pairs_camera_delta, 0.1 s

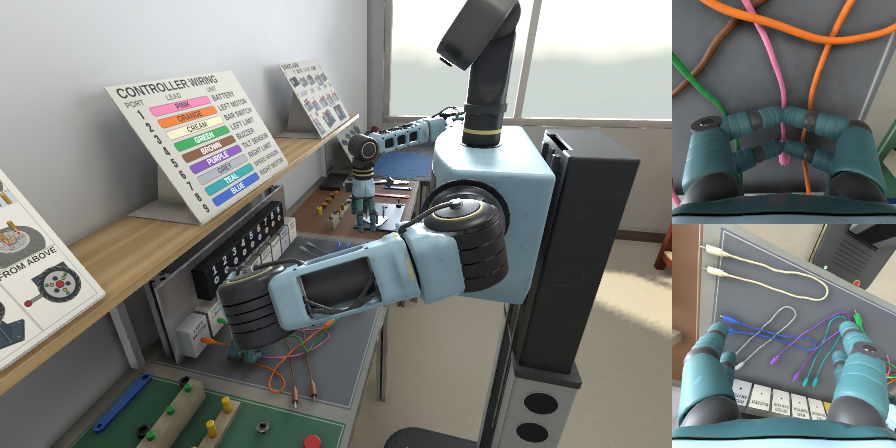R 83 -16 1126, 3 90 44, 10 43 -90, 112, tips 19 -66 131, 19 66 131, -19 66 131, -19 -66 131. L -198 318 881, -3 89 46, -34 42 -84, 0, tips 19 5 110, 19 -7 110, -19 -7 109, -19 8 109. Base. Camera 660, -4 -90 -44

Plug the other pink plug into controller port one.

R: position x=+0 y=+0 z=+0 rotation rx=-0.1 ry=+0.0 rz=+0.0 thumb thumb_x=+0 thumb_y=+0 thumb_z=+0 index index_x=+0 index_y=+0 index_z=+0 middle middle_x=+0 middle_y=+0 middle_z=+0 ring ring_x=+0 ring_y=+0 ring_z=+0 | L: position x=+0 y=+1 z=+1 rotation rx=-0.1 ry=+0.1 rz=-0.1 thumb thumb_x=+0 thumb_y=-8 thumb_z=-6 index index_x=+0 index_y=+11 index_z=-9 middle middle_x=+0 middle_y=+9 middle_z=-7 ring ring_x=+0 ring_y=-10 ring_z=-7 | base forward=+0 left=+0 turn_left=+0.0
